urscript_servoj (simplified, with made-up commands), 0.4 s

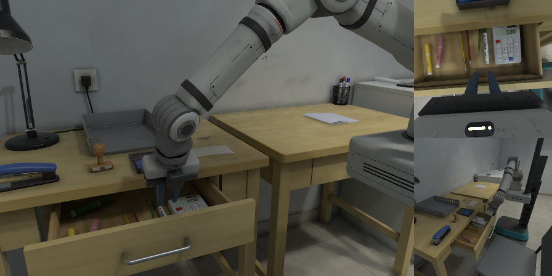R joints -83 60 74 -32 48 -75, 226 654 124, 39 0 -92, 0 -100 0, 21. Torso joints 435. Camera -411 816 468, 88 -36 -30, -38 -93 0
servoj([-1.4516, 1.0450, 1.2918, -0.5579, 0.8321, -1.3017])
rq_move(205)
set_torso([0.435])

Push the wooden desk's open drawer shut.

servoj([-1.6056, 1.1008, 1.1783, -0.5775, 0.9675, -1.1770])
